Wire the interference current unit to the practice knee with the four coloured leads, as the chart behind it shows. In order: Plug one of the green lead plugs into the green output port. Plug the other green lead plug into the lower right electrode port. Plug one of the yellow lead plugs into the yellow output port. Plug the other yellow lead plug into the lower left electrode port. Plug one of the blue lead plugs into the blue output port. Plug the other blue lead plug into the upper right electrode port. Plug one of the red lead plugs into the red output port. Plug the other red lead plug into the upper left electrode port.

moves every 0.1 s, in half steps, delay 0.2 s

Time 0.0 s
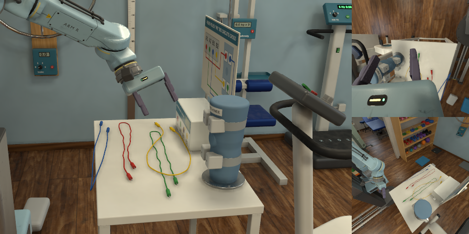C521 R487593501548580464414536463072e398524478

hold
B503500496
B509500484
B518500468
B528501454
B535502443
B540503434
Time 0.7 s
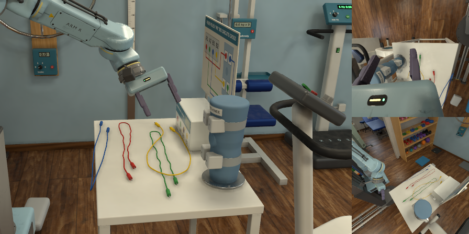C521 R489593500546580461412536469072e399524481

B541506431
B540508430
B538509434
B533510442
B525510453
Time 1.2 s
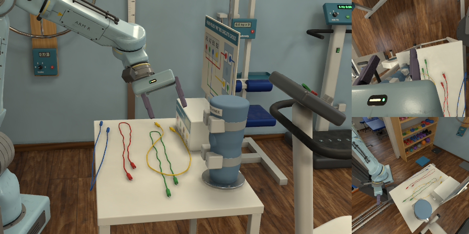C521 R491593494534580450407536494072e400524501

B517507466
B509504482
hold
hold
hold
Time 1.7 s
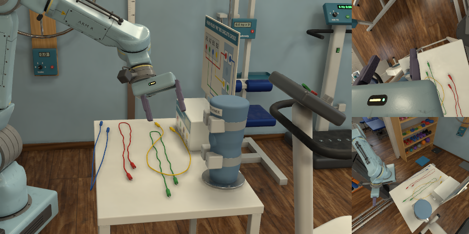C521 R489593491528580447407536504072e399524508

hold
hold
hold
R501510508499500502460
R502524520497498503500
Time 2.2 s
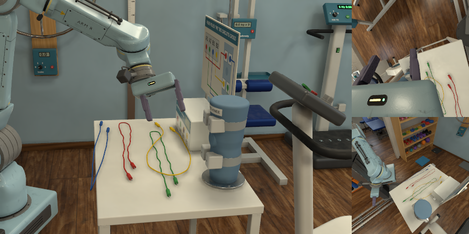C521 R489593491528580447407536504072e399524508

R504544537495498506500
R505560548494498511500
R508570557493496512500
R510574562491496511500
R507574562491496511500
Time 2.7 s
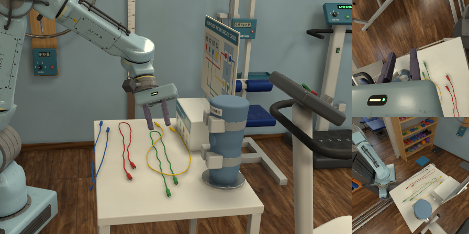C521 R490604500524579444405530501032e407525509

R507576562493496512500
R505572561494496511500
R507572562492494509500e574538529
R507574562491494511500e578544534
R509574559491496511500e574550542
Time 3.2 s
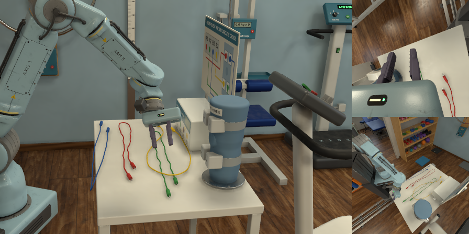C521 R492624517519577439402520495032e427532515

R508572560491496511500e568554547
R508572560491494511500e565558550
R508572557490494510500e558560552
R507572549491494508500e553562553
R506568533492494509500e545556544
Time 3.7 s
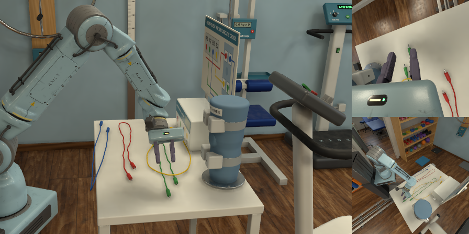C521 R494644533514573433401509489032e447546526

R505560517492494509500e537548530
R503544503494496508500
R502528494496498505500
R499512494
hold
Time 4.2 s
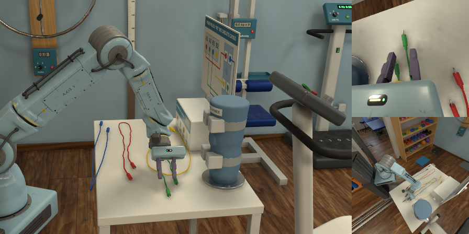C521 R496660539511569428401500484032e458560537

hold
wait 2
R503504493500498500500
R507508485
R510514475
R513518472500498500500
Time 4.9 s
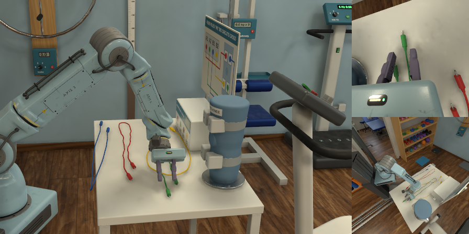C521 R496661538512569428401500483032e459562536

R510522475
R508522481
R504518488
R502512494
R498506499
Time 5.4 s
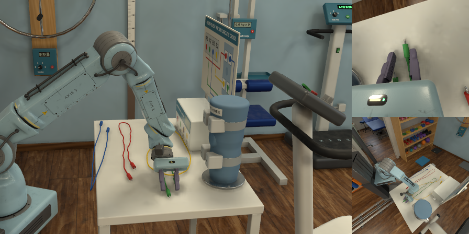C521 R499666532513569428402500483032e462564534

hold
R498506499500500500468
hold
hold
hold
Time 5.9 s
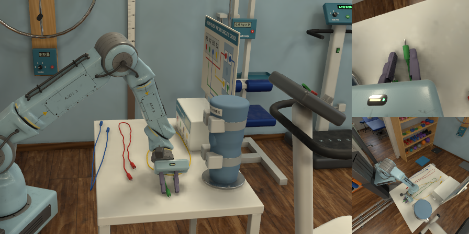C521 R499667531513568428402501482019e462565534

hold
hold
hold
hold
hold
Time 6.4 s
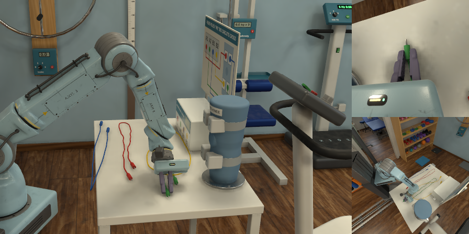C521 R499667531513568428402501482011e462565534

hold
R500496500500494500500
R500482503500488500500
R500462516500482500500
R501448531500474500500e466460498
R499448553500468500500
R498452570500468500500
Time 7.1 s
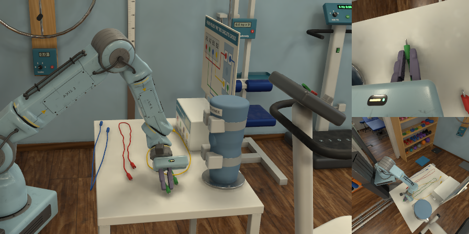C521 R499662534521568430404500472010e457559534

R495458589499466502500
R495462593499466502500
R494468597500468500500e475490531
R494476600501468498500
R495486602500468500500
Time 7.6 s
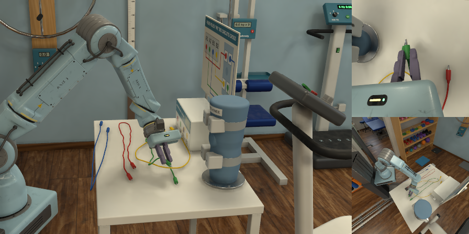C521 R498650552539568438416499446010e449553541

R493494605500466500500
R493498605500466500500
R493498605500466500500e493518538
R493500605500466500500
R493504605503466500500
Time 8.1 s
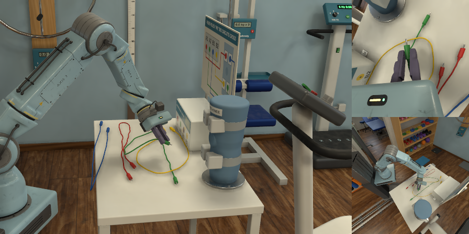C521 R496646584558568455439499421010e444556554

R490504608503466500500
R493506605500468500500e496528540
R492508606500468500500e499532540
R490512605500466500500e496534540
R489514606501466498500e496538540
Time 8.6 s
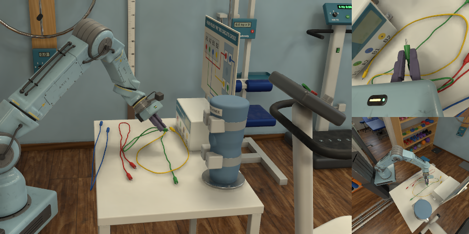C521 R494647613569568475466499406010e442563565

R494518603501466498500
R503520589502466501500
R514520575502466501500
R528520551502468501500
R540520530500470500500
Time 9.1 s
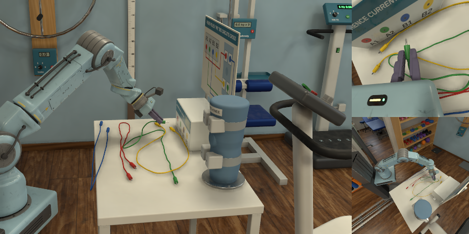C521 R493652639573568498498500400010e442573574

R537514514501478498500
R526510506503486500500
R512506502502492501500
hold
R501500498
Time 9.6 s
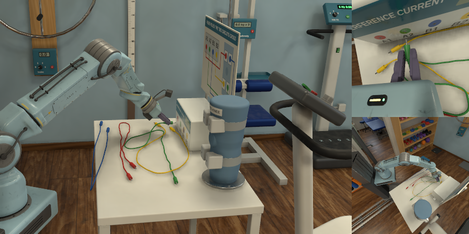C521 R500656646572568513518500402010e446577573

hold
hold
hold
R509504502
R516508503
R517506501
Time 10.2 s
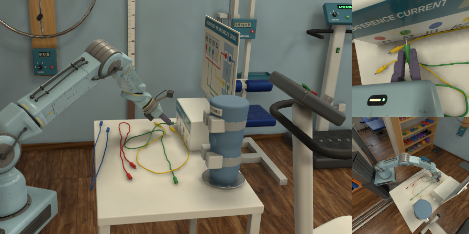C521 R501656646572568514519500402010e447577572

R513502503
R510500503
R509500502
hold
R503498500
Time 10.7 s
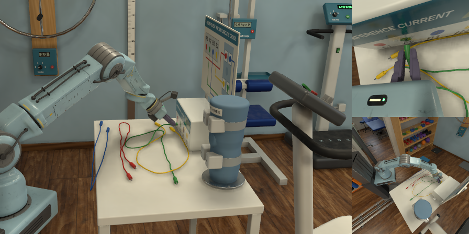C521 R505657647571569514519500402011e449580573

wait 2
R509500502
R517500504
R525500504
R527500504e512516497
Re511514499
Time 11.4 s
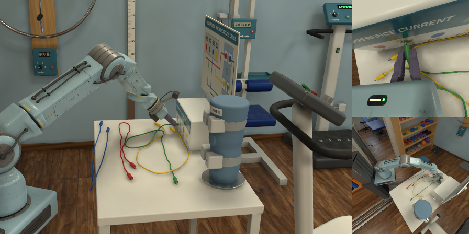C521 R506657647571569514519500402011e449581573

hold
R509500502
R503500500
R500500500
hold
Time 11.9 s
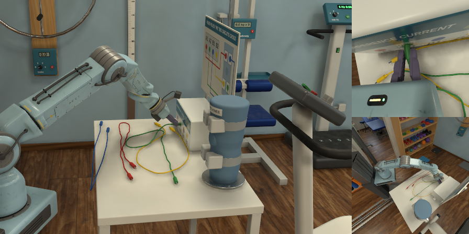C521 R507657647571569514519500402011e450582572

hold
R501500498501500498510
R501500498500500500506
hold
hold
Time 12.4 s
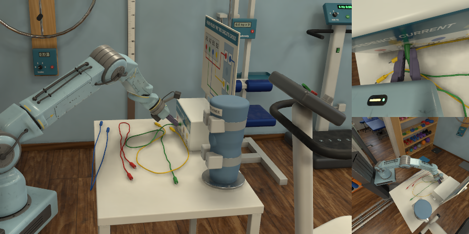C521 R508657647572568514519500402017e450581572

R497498500500500500515
R493494497
R485486490501502498500
R475476480500506497500
R474470466498512499500
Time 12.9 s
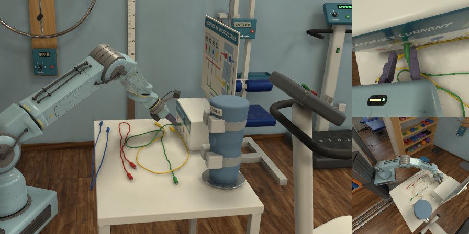C521 R506656646572568514519500402032e450580572

R480472451500520500500
R490478436500528500500e492466478
R498482426500534500500e496472479
R502486424498536499500e494474482
R501488422498536499500e495478483
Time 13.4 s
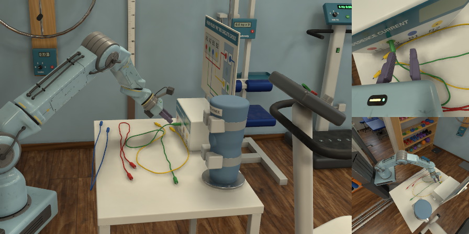C521 R502649634574568501501500400032e446570568

R501492422498536499500
R503496420498538499500
R501498422498536499500
R501500422500536500500
R500498420500536500500
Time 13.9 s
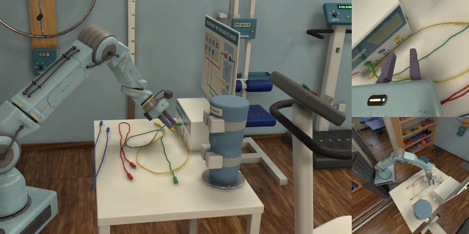C521 R502647610570566473464500407032e444563563

R500500420498538499500e511492480
R499500422498538499500e512494479
R500502423498536499500e511494480
R499504422498536499500e511496480
R499508425498536499500e513498480
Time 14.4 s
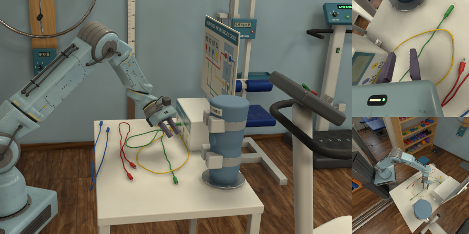C521 R502647590559566453437501422032e446561558

R497514423497536500500e516502480
R498516426497536500500
R498520429500536500500
R497524433500536500500
R497528446497534500500
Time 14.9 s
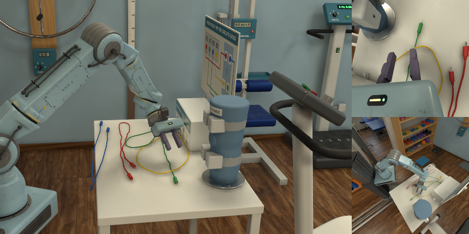C521 R502650570540565435415500448032e450561553

R499534460497534500500
R499534476498528499500
R500526487500520500500
R499514494500510500500
R500506497500504500500
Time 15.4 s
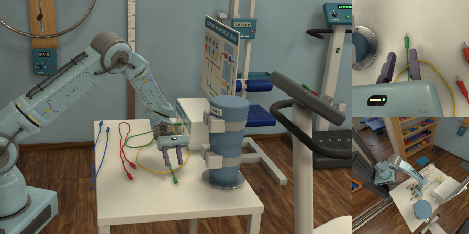C521 R501658558519564426403500475032e456567551

hold
hold
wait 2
R504504495
R506510487500502500500e512508489
R512516476500506500500
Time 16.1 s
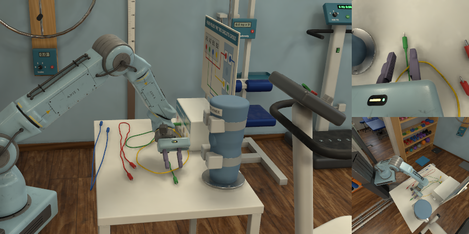C521 R501660558517564425402500478032e458569551

R513522472500506500500
R510526475500504500500
R507526482500504500500
R504518488500502500500
R502512494
